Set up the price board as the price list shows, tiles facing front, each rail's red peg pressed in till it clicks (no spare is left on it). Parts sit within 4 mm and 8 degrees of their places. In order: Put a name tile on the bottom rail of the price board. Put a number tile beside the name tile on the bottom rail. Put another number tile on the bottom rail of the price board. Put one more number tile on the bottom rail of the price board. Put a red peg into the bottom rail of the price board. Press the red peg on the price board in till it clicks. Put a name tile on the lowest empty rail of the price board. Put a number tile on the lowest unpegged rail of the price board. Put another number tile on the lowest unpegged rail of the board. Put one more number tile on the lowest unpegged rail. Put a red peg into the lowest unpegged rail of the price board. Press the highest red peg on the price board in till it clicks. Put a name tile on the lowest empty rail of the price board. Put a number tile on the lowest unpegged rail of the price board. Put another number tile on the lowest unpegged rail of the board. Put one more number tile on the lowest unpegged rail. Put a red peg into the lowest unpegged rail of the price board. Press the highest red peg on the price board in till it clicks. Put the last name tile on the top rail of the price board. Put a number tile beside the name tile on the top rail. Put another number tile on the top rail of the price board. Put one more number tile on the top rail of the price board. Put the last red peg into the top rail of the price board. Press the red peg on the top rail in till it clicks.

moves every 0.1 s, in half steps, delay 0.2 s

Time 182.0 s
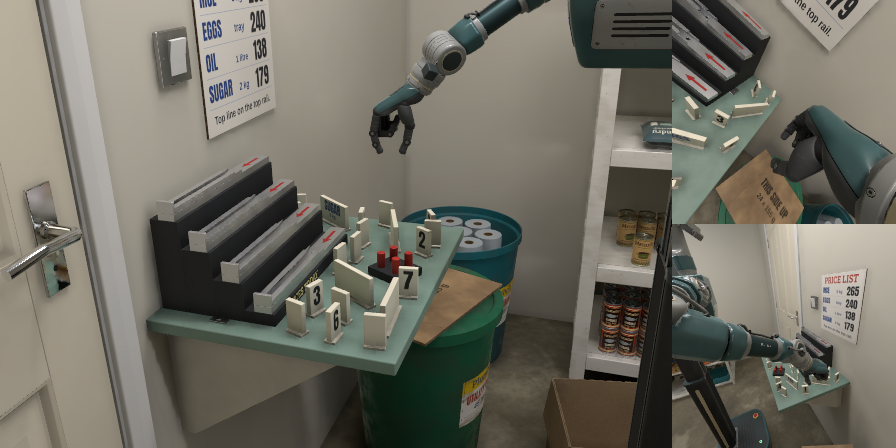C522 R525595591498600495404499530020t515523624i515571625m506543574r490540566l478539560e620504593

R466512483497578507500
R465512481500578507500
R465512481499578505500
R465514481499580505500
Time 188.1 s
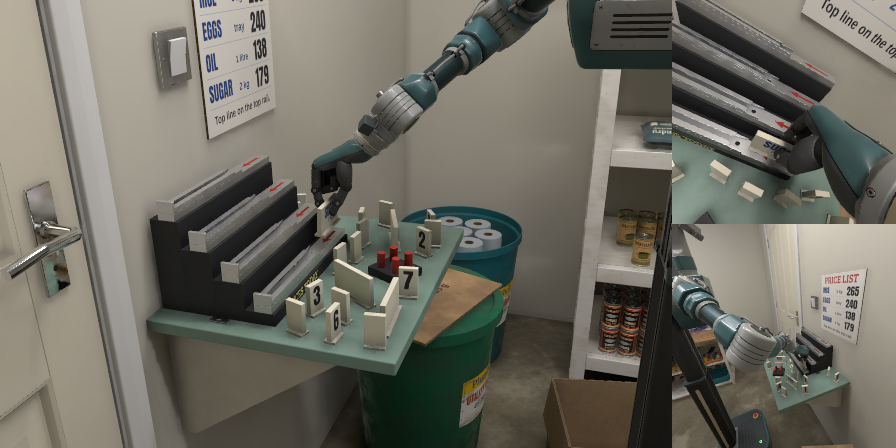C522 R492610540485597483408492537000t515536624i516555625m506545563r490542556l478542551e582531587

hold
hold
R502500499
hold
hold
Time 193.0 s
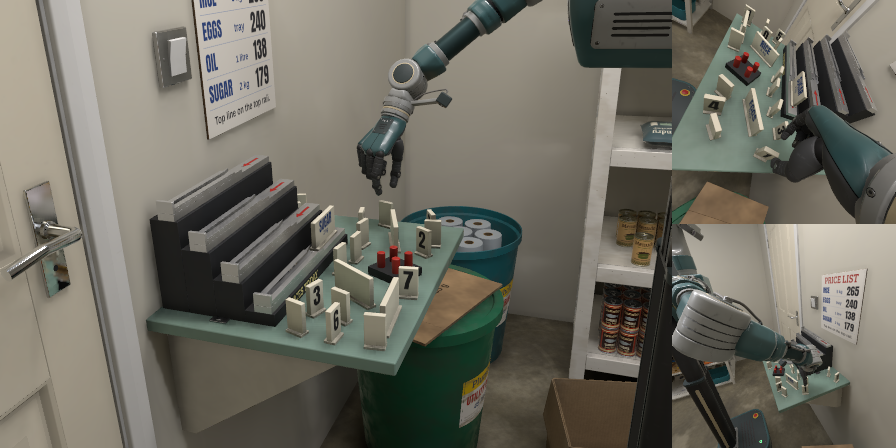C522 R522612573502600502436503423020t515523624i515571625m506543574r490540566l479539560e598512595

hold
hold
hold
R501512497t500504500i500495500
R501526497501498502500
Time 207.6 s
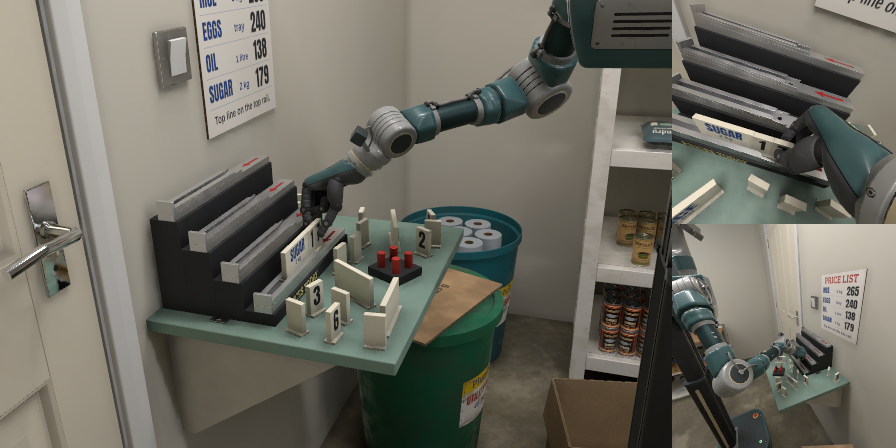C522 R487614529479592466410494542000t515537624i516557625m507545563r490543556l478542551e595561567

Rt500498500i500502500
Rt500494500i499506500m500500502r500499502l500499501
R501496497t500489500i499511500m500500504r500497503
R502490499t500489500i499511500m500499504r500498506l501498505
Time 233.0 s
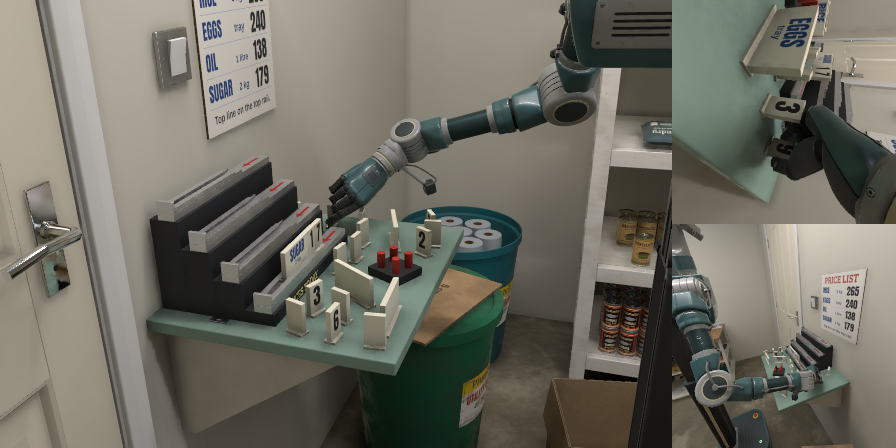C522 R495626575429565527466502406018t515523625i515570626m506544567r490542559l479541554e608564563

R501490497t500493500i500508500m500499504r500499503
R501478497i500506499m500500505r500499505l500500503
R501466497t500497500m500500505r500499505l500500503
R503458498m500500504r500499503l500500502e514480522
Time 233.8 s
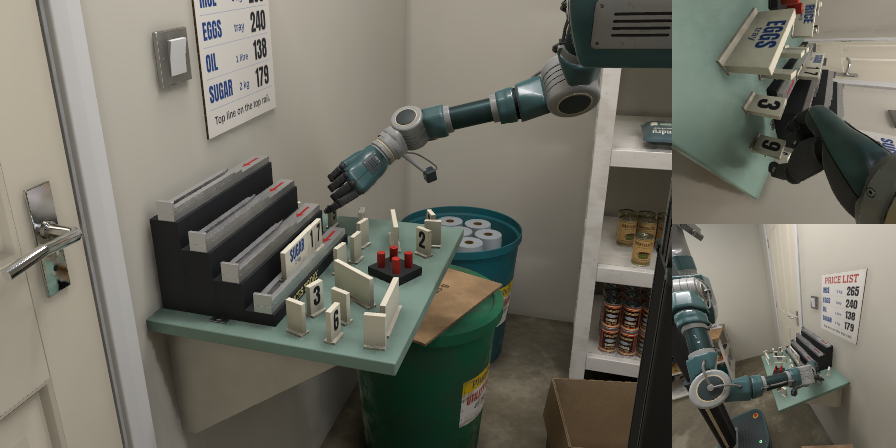C522 R495617575429565527466502406030t515516625i515578625m506543574r490540565l478541558e611559567

hold
R502498499500502500500t500503500i500498500l501499501
R499496498498516492500t500506500i500495500l501499501
R497494495492532484500
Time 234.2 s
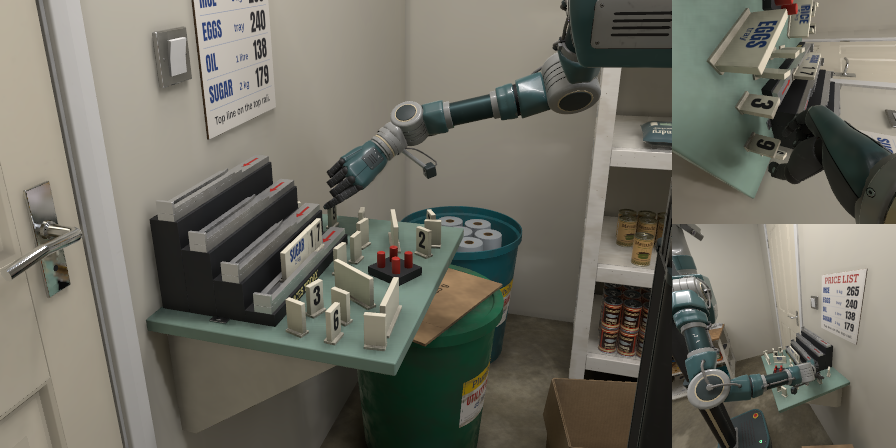C522 R495616575429565527466502406030t515516625i515578625m506543574r490540566l478540559e611559567

R494488494485546479500i500495500e499502498
R493488492482552478500t500504499e494536464
R494488494477560477500t500501500i500499500e487552445
R492488498474566476500t500503499i500497499e477544451
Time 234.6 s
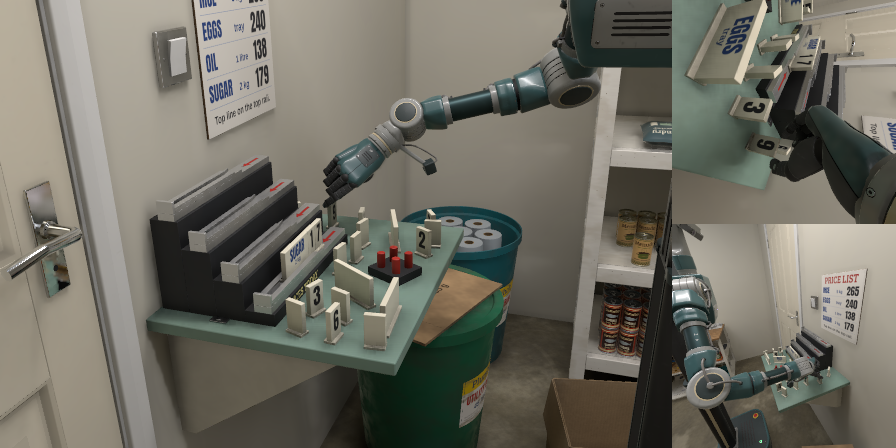C522 R494615575445575536445500416021t516521625i515572625m506543574r490540566l479539560e611560566

R491486501469570479500t500499500i499500500
R492486502466572483500
R494488501462574488500
R495488503463574492500t499499500
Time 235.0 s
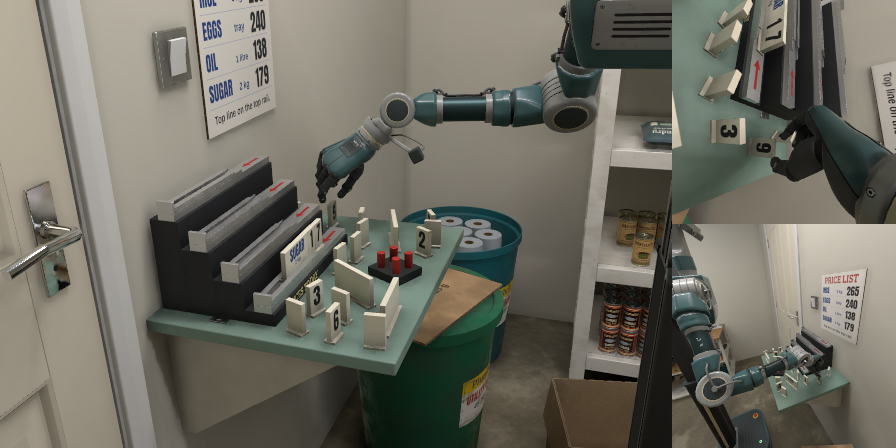C522 R494614575475589538414497449019t516523624i515571625m506543574r490540566l479539560e605569555

R495488503461572498500i500499500
R498488504463572504500e465528430
R499490503465566507500
R500492500473556509500
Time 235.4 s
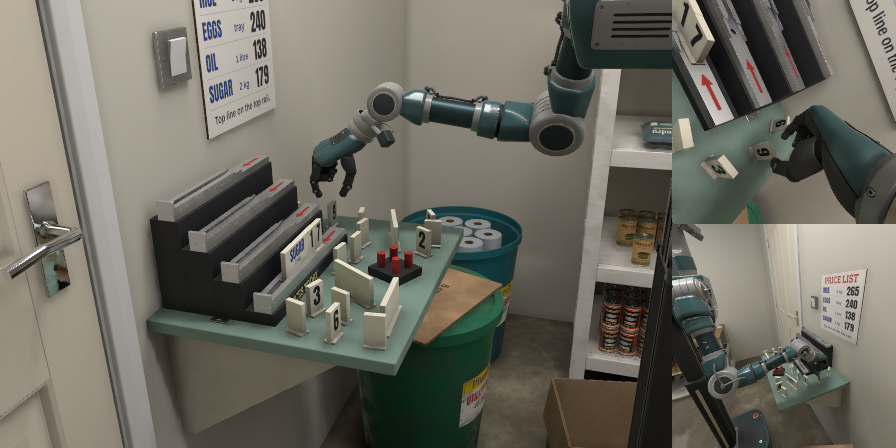C522 R493612576494598519400494500020t515522624i515572625m507543574r490540566l479539560e597576542

R500494500484538508500
R502498499492518502500
hold
hold
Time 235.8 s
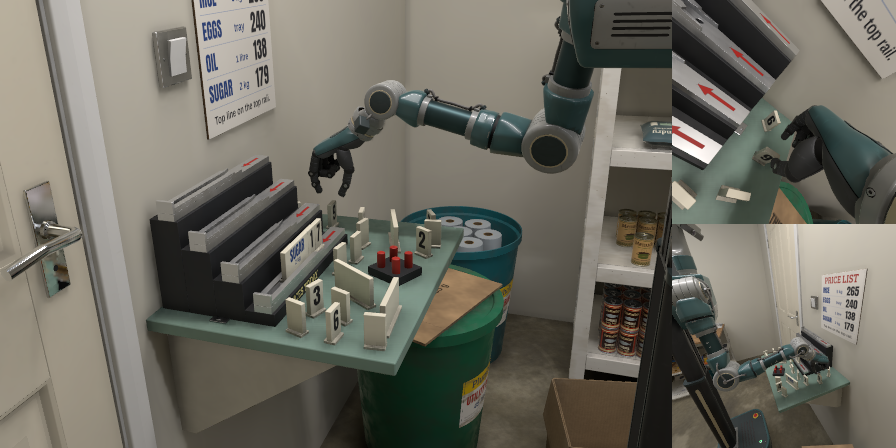C522 R493611576493600503407492535020t515522624i515571625m507543574r490540566l479539560e594579534

hold
R501498497
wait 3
R501512497501498502500t500502500i500497500
R502528499t500504500i500495500
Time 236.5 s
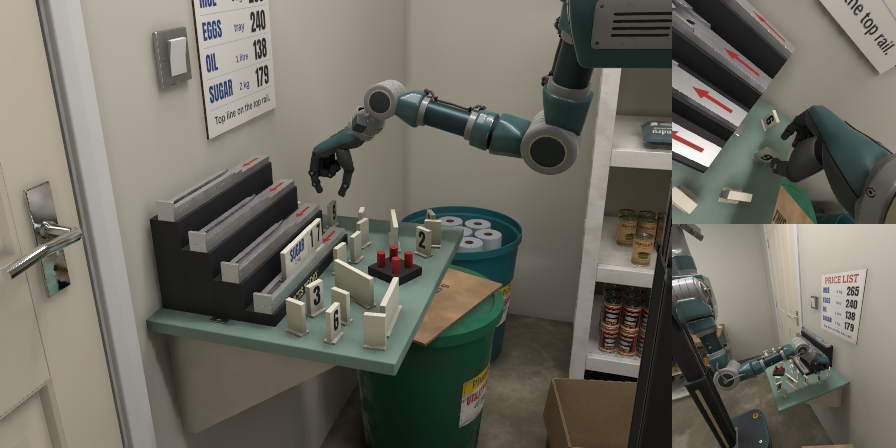C522 R493611576493600503407493535020t515522624i515571625m507543574r490540566l479539560e594579534

R503542498t500504500i500495500
R503544498500498500500t500504500i500495500
R502538496t500504500i500495500
R501526497i501495500
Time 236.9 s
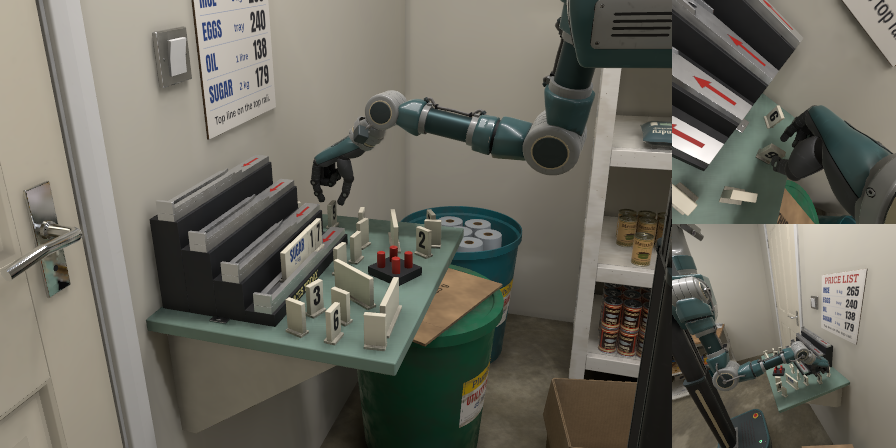C522 R493618576493600503406492534014t515526624i515566625m507543574r490540566l479539560e595579533

R501512497t500504500i501495500
Rt500504500i501495500
Ri500495500
Rt500504500i500495500
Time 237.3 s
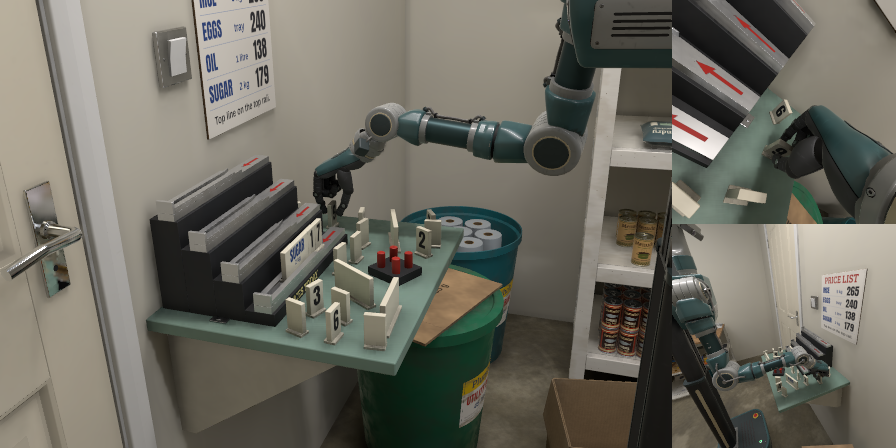C522 R493622576493600503406492534006t515531624i516561626m507543574r490540566l479539560e595579533

Rt500504500i500495500
Rt500504500i501494500
Rt500504500i501494499
Rt500503499i501495498
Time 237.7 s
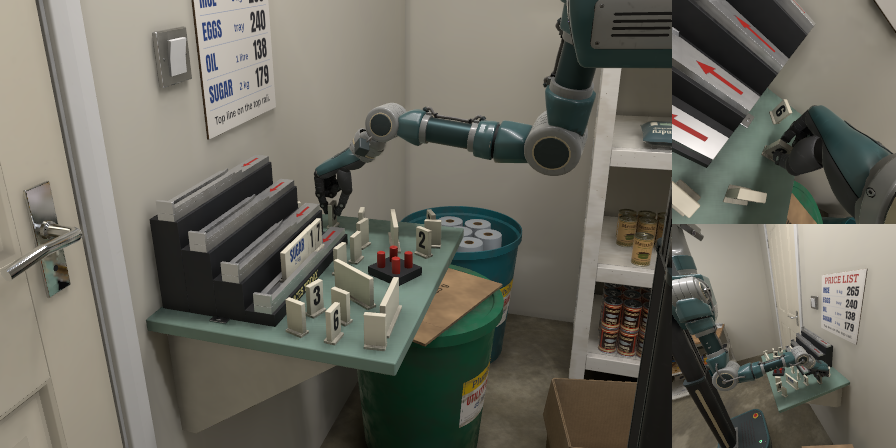C522 R493622576493600503406492534000t515534624i516556626m506543574r490540566l479539560e595579533

R501484497t500508497i501492496m500500498r500501498l500500498
R501468495t501512495i502489495m500500497r500500497l501500497
R506448480i502490496m500500497
R516444457i502489496m500500497r500500497l501501497
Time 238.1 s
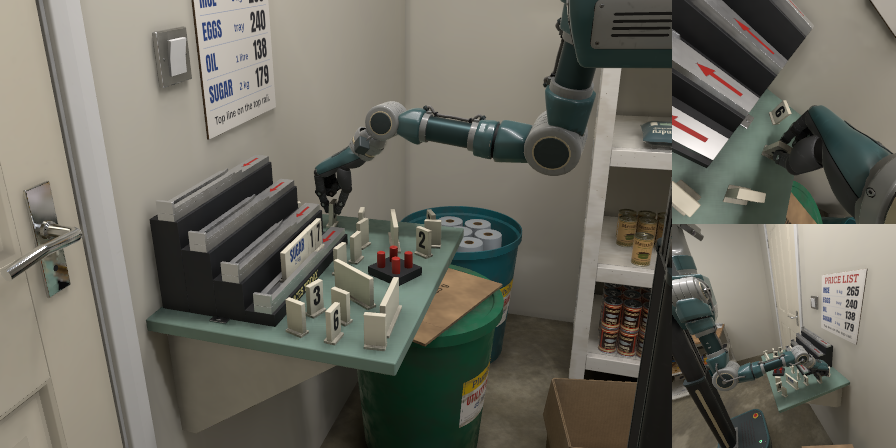C522 R493619576493600503406492534000t515535624i516554625m506543572r490540564l479539558e595579533

R525454429t502511497m500500497r500500497e539506483
R530472407501502502500m500500497l500500498e551504488
R518484395m500500497r500500497l500500498e544502487
R500486392e520500490
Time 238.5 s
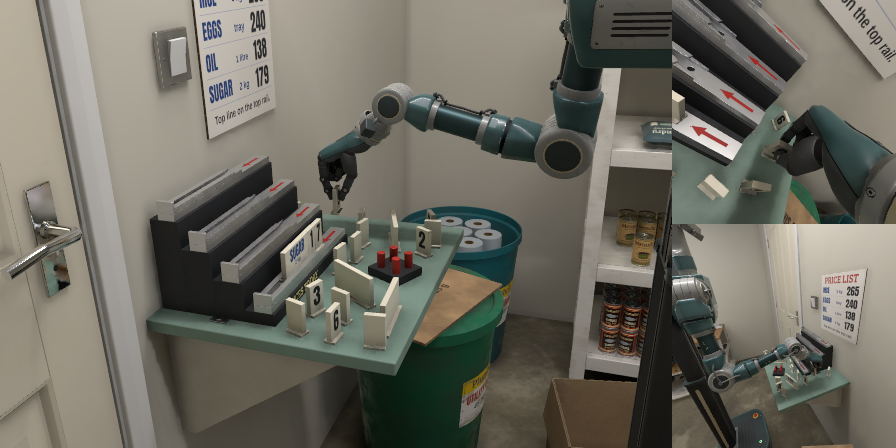C522 R498610563492600504406491534000t515535624i517554625m507543569r490540561l479540555e602580530

R471486398m500500497r500501497l500501498e487500498
R457490409500502500500e466502502
R460502438e469500510
R478514464m500501498r500501498l500501498e485496518
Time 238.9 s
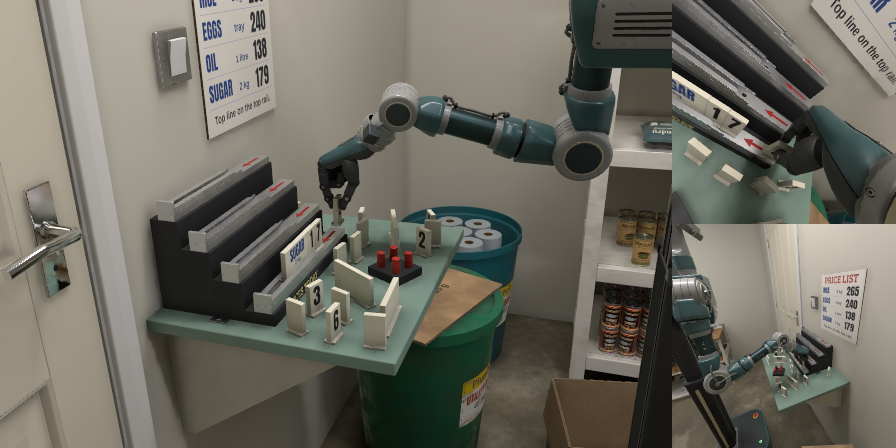C522 R493608543492600504407491535000t515535624i517554625m507544565r490541558l479540553e601580528

R494514487e499496517
hold
Rm500501499r499501499
hold
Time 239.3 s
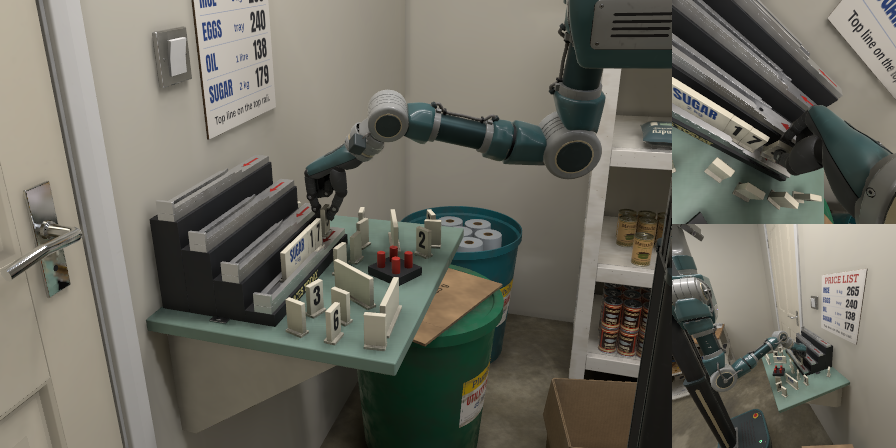C522 R491610539492600504407491536000t515535624i517554625m507545564r490542556l478541551e599580531

hold
R498506497498504501500
R496514493496508500500
R491516482496510500500e491502494
R487512468497508502500e487498501
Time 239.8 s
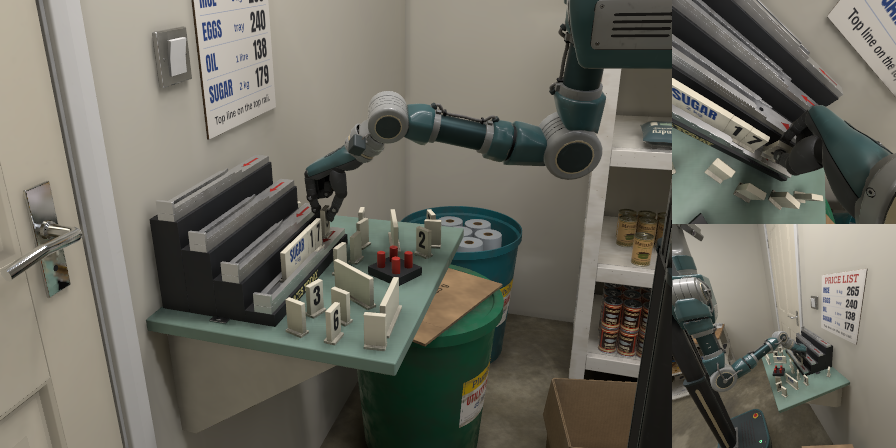C522 R490611538491600502408491538000t515535624i517554625m507545563r490542556l478541551e599580529

R485506460500504500500e483500499
R486504457e480500498
R490504464503500498500e482498504
R494504478506500499500e486496508
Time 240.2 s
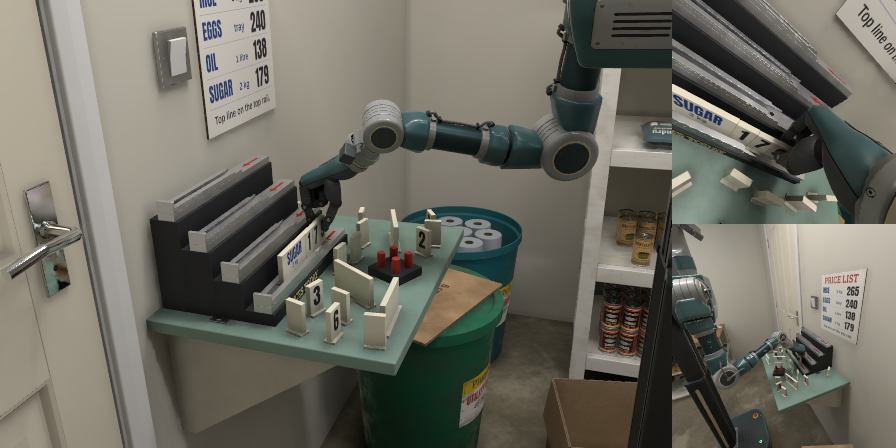C522 R487613531491600502409491542000t515535624i517554625m507545563r490542556l478541551e595580529

R498504489e492498507
hold
Rt503511497r500501500
hold
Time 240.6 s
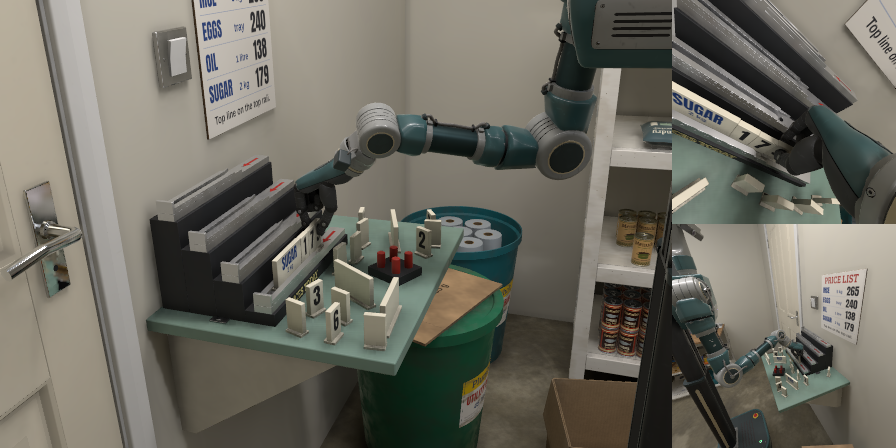C522 R486613529492600504409491542000t515535624i517554625m507545563r490542556l478541551e594580530

Rt503508498i501492498
R502502496t501503499i500497499
Rt500499500i500501500r500499500
R502502496t500498500
Rt500498500i500502500
Rt500498500i500502500
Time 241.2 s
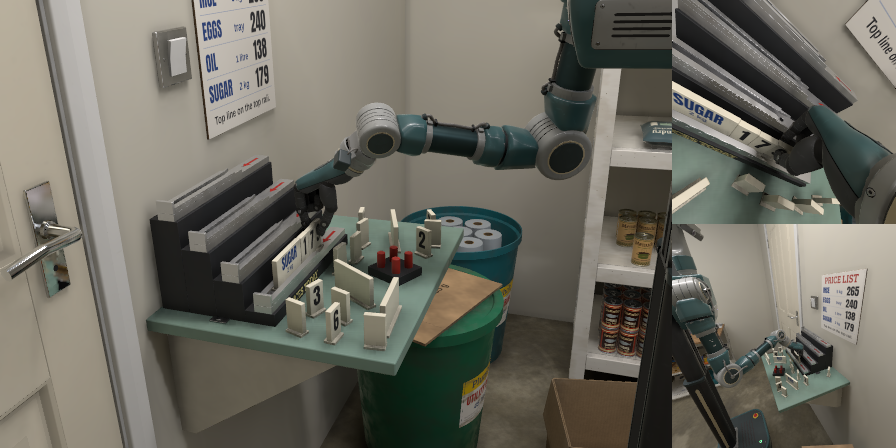C522 R486613529492600504409491541002t515534624i516556626m507545563r490542556l478541551e594580530

R501498497t500495500i499508500m500500502r500500501l500499501
R501496497t500493500i499510500m500501504r500498503l501498503
R501492497t500495500m500499505r500499506l500498505
R502478499m500498508r500499504
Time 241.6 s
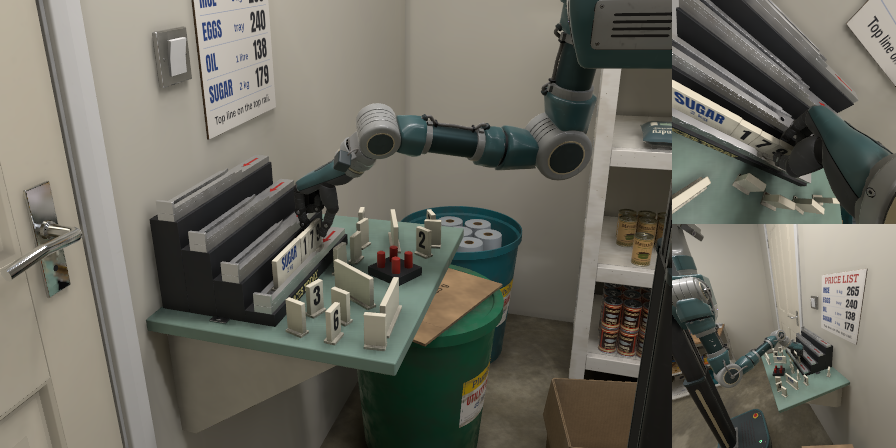C522 R486613528492600504409491541010t514529624i516562626m507546565r490541557l478540552e594580530

R503462501m500497505r500500503l500500502
R503440501i500501500m500500502r500500502l501501503
R512430497500498500500m499500502r500500502
R545448489501488502500r500500502
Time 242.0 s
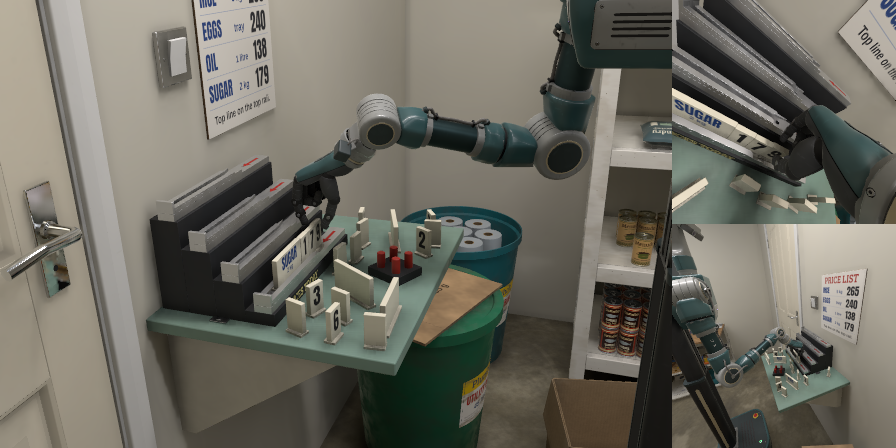C522 R486606529492600504409491541013t514527624i515567626m507543571r490540562l478539556e593579531

R584482484501478502500m500500502r500500502l500500502
R610514480502472503500m500500502r500500502
R616532479500470504500r500500502l500499501e636468546
R615544477500470504500e635456549
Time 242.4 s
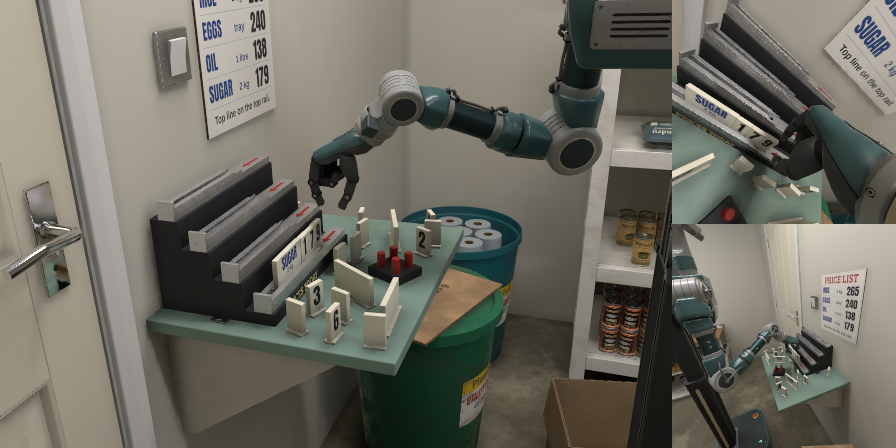C522 R500601526490599504405489529014t514527624i515567626m506543573r490540565l478540559e607578536

R604546479500472504500e620448544
R572544484499480503500
R537540492
R511528495500498500500
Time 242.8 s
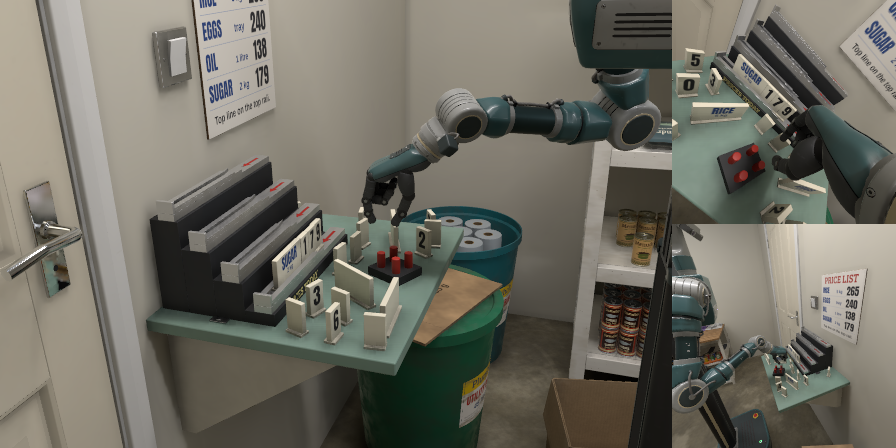C522 R521609523486599502402486511014t514527624i516567626m506543574r490540566l478539559e630569544

hold
hold
hold
hold
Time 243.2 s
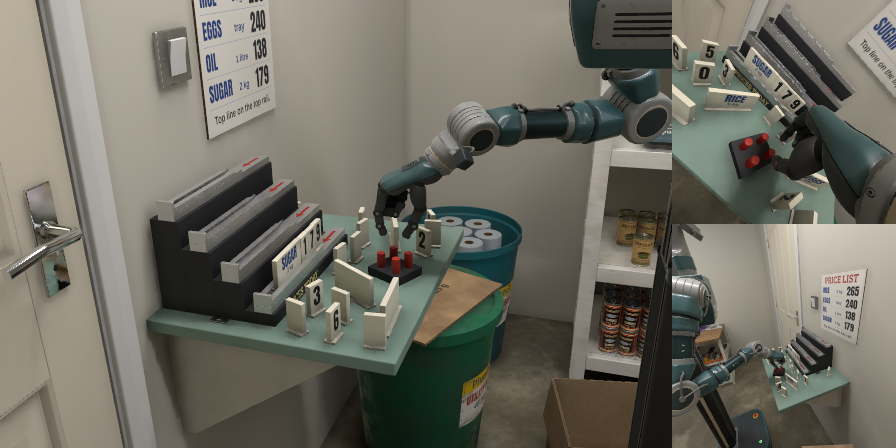C522 R522613522486599502402486510014t514527624i516567626m506543574r490540566l478539559e632568543

hold
hold
R497500499
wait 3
R501512497
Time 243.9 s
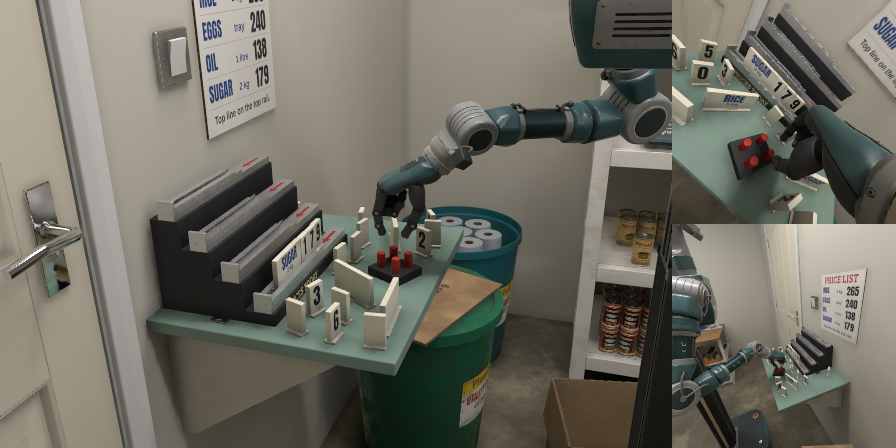C522 R522613522486599502402486510014t514527624i516567626m506543574r490540566l478539559e632569543

R499526498
R499538498
R499542498
R499538498
R499526498
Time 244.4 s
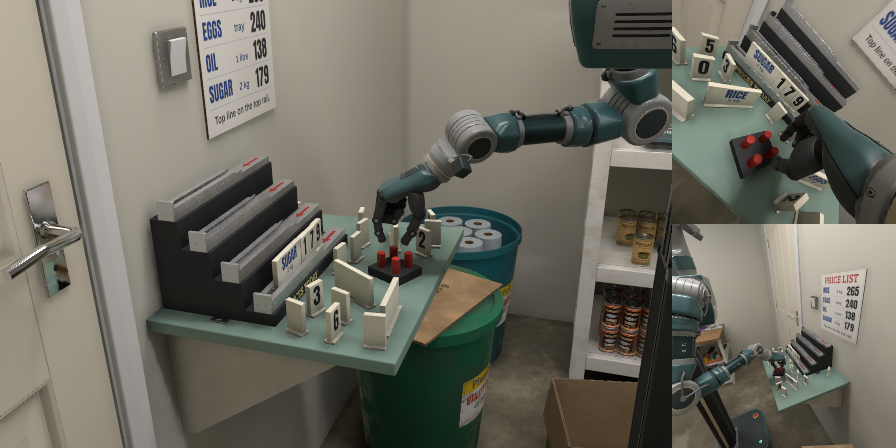C522 R521619523486599502402486510014t514527624i516567626m506543574r490540566l478539559e632569541

R499512498
R502504499
hold
hold
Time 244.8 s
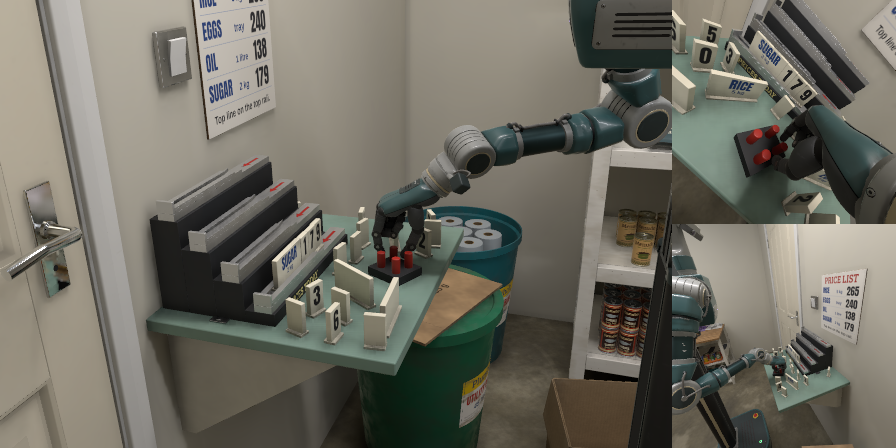C522 R521623523486599502402486510014t514527624i516567626m506543574r490540566l478539559e632570540

Rt501502501i500496500
Rt501504501i500494500
Rt501504500
Rt500506500i500494500
Rt500506500i501494500
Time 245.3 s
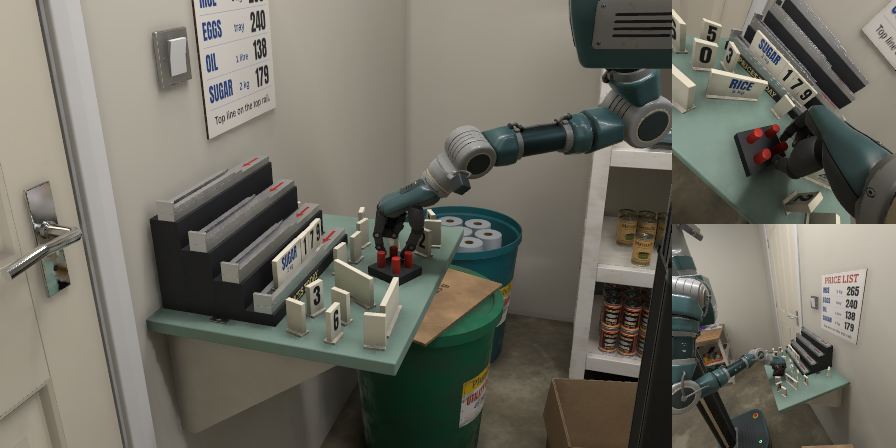C522 R521623523486599502402486510010t515529625i516563626m506543574r490540566l478539559e632570540

Ri501494500
Rt500502499i500497499
Rt501506497i501493497m500500499r500500499l501500499
Rt501511496i502489496m500500497r500500497l501500497
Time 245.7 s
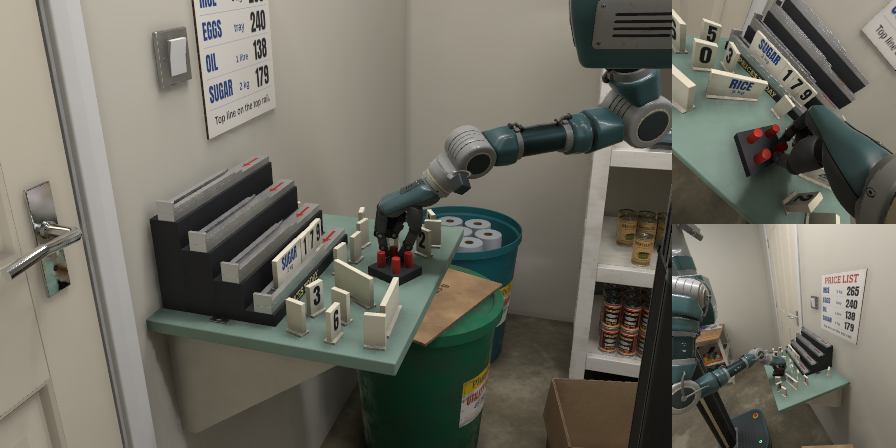C522 R521623523486599502402486510004t515533625i516559627m506543574r490540566l478539559e632570540

Rt501513496i502488496
Ri501489496m500500497r500500497
Rm500500497r500500497l501500498
R499496498m500500497l501501498
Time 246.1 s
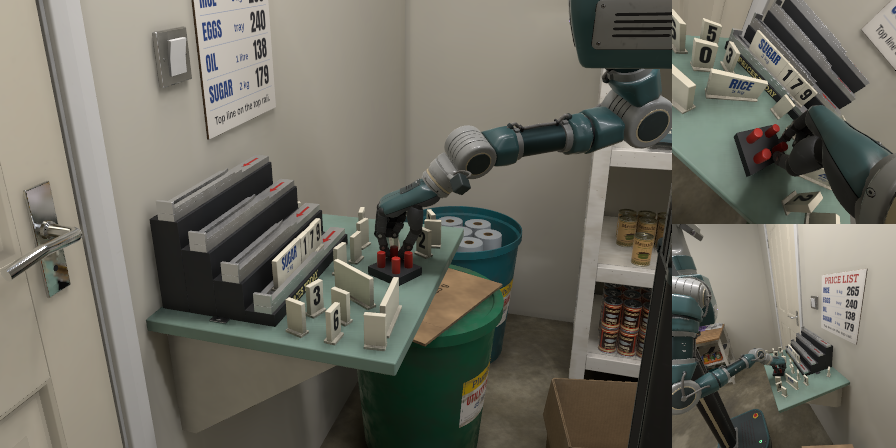C522 R521623523486599502402486510003t515533624i516558626m506543572r490540563l479539557e632570540

R499480498500498500500m500500497r500500497l500501498
R496458500500496500500m500500497r500500497l500500498
R476436510500490500500
R448424522501482497500m500500497r500501497l500501498
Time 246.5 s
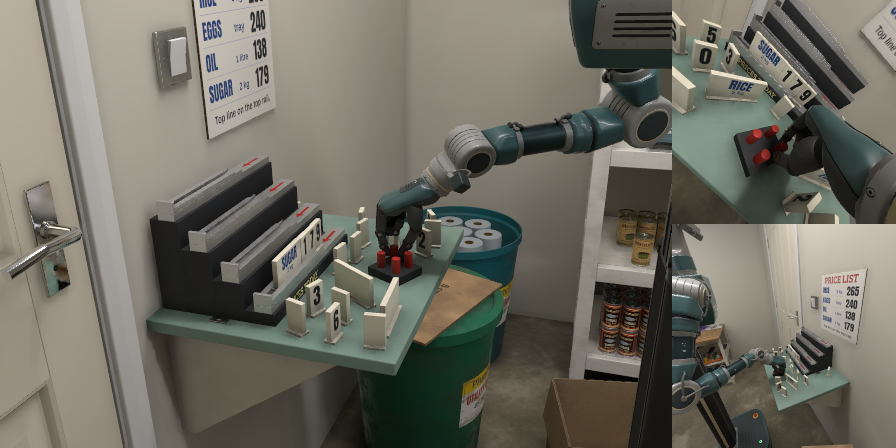C522 R521621523486599502401486509003t515533624i516558625m506544568r490540560l479540554e631569542

R420430534501478497500
R403446540500478496500m500500497l500501498
R393458544500482496500
R397470542501486497500m500501498r499501499l500501499
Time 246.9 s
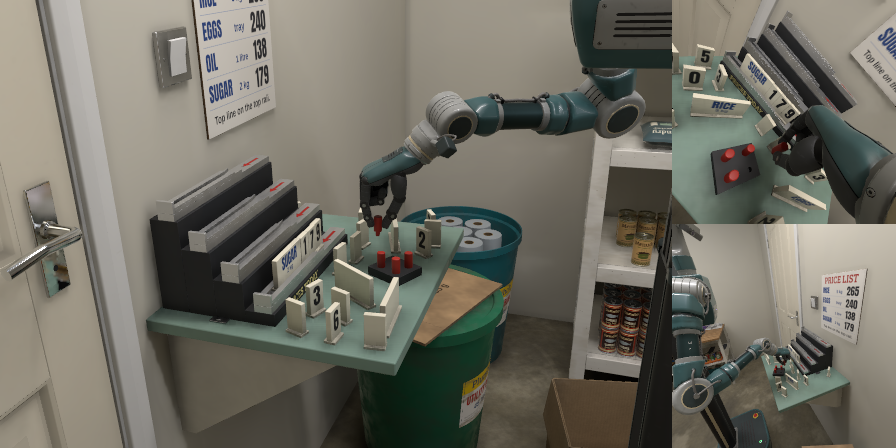C522 R510607528487599500401487497003t515533624i516558625m506544565r490541557l479541552e615566557

R423504531500490500500
R454538516500494500500
R483552506r500502499
R496544500
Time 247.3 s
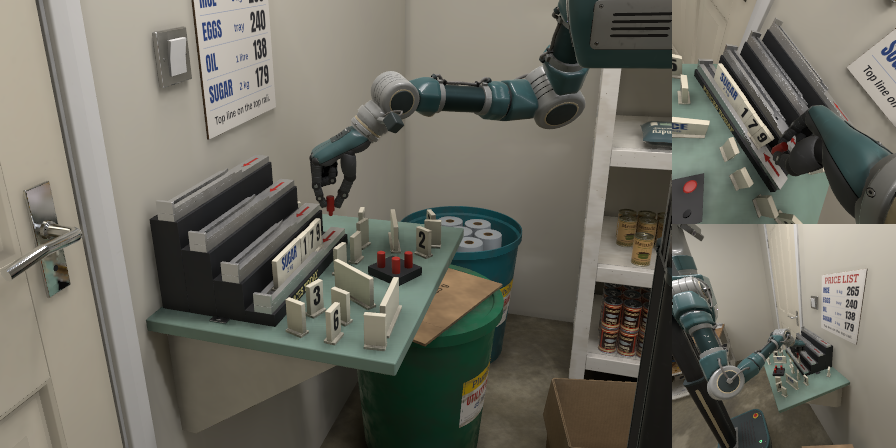C522 R491605536489599499401489488003t515533624i516558625m506545563r490542556l478542551e599565562

R501526497
hold
hold
hold
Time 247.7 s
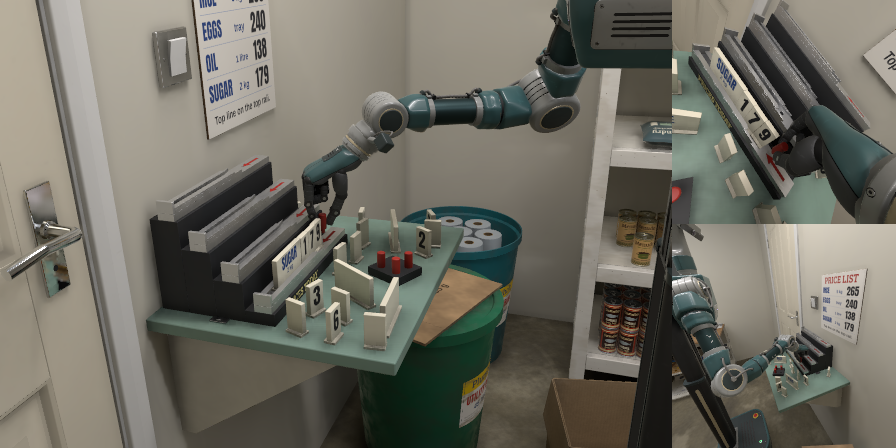C522 R489612536489599499401489487003t515533624i516558625m506545563r490543556l478542551e598566560

hold
hold
hold
R502498496
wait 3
R501506495498500501500
R502512487499500503500
R497512476499500503500
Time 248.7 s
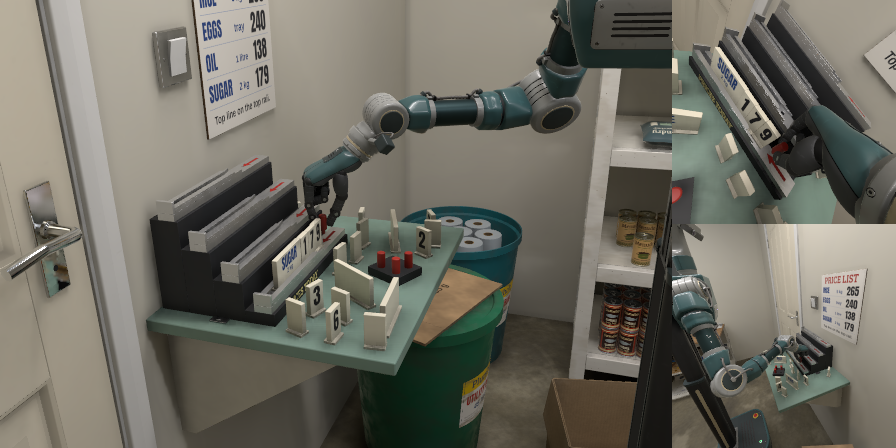C522 R489612536489599499401489487003t515533624i516558625m506545563r490543556l478542551e599566560

R491506466
R486502462
R488500461
R490500464
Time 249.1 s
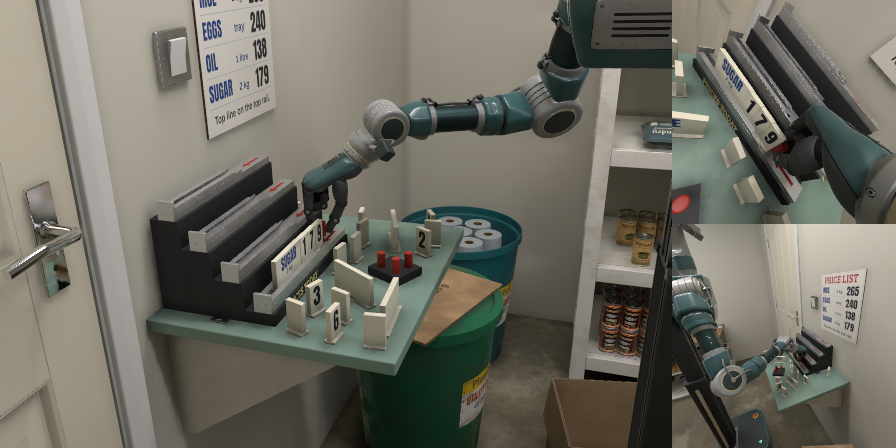C522 R488614532488599499402488488003t515533624i516558625m506545563r490543556l478542551e597569556

R491498470
R495498480
R496498486
R499496491
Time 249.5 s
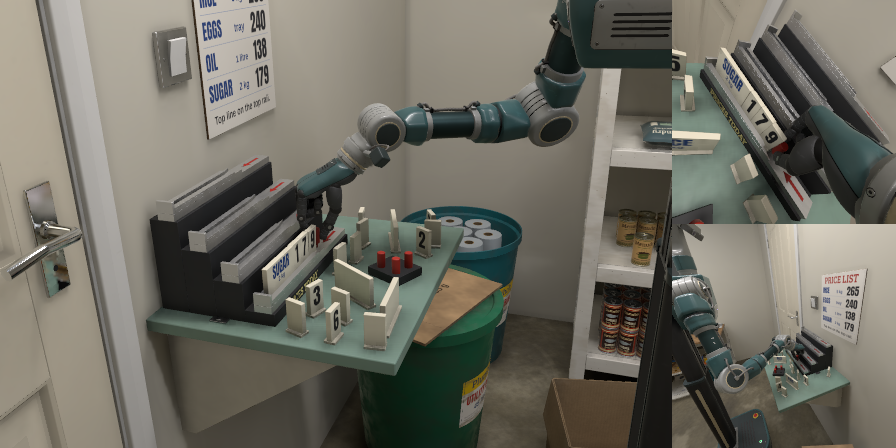C522 R486614525488599499402488488003t515533624i516558625m506545563r490543556l478542551e595571552

R500494496
R503494501
Rt503512497i502490497
R503498501
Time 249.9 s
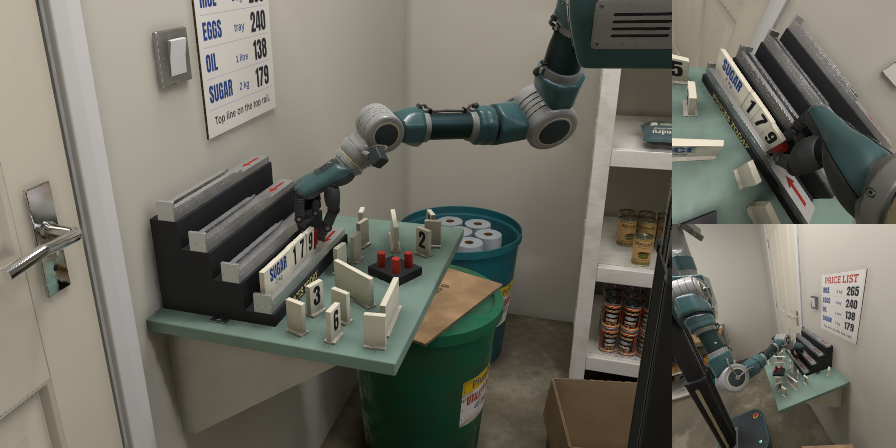C522 R485614524488599499402488488003t515533624i516558625m506545563r490543556l478542551e594571552

hold
hold
hold
hold
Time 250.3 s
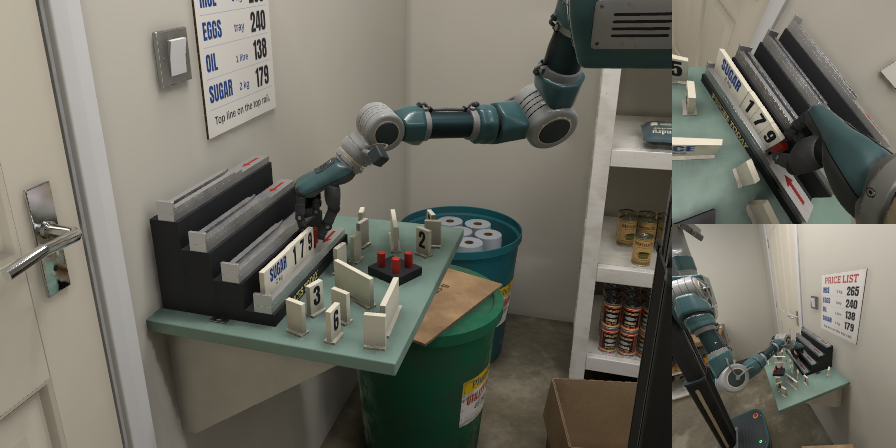C522 R485614525488599499402488488003t517534624i516559626m506545563r490543556l478542551e594571552

hold
R503502498503500501500t501516494i502483493
R505506497504500502500t501518494i503482493
R504508495504500502500t501519493i503481493
R502508496
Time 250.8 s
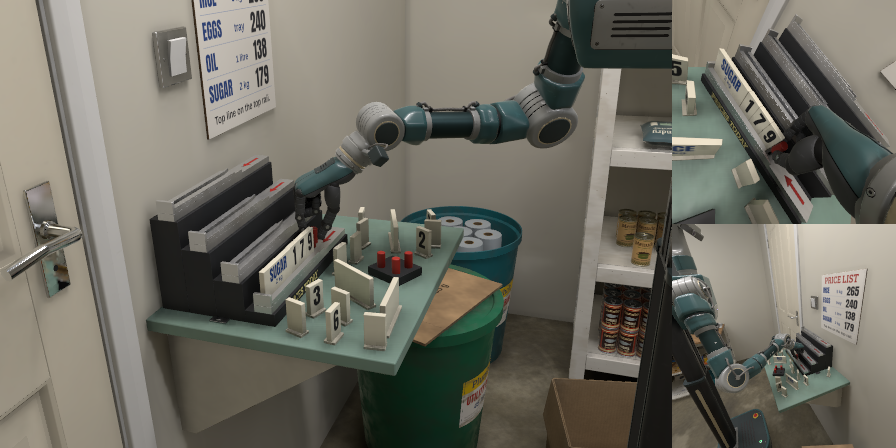C522 R486614525487599500402487487003t517534624i516558625m506545563r490543556l478542551e595571552

R499508498
R499506498
R497504499
R500504500
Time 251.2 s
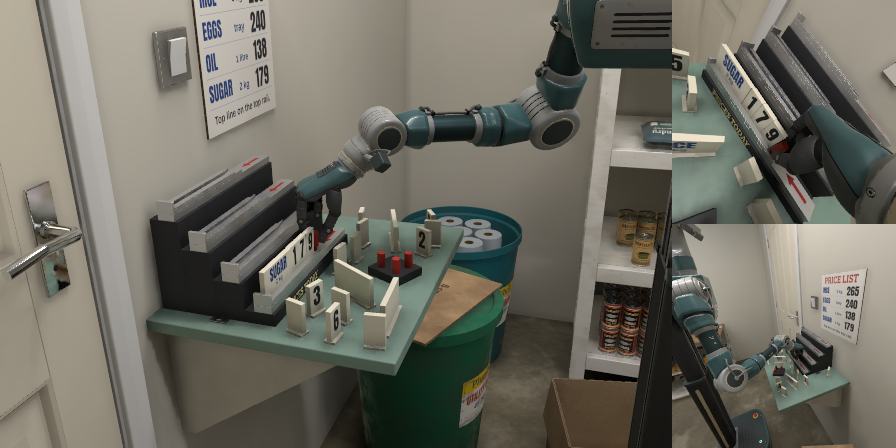C522 R486616525487599501402487487002t516534624i516558626m506545563r490543556l478542551e595572551

R500504500
R500504500
R501506497
R503508498
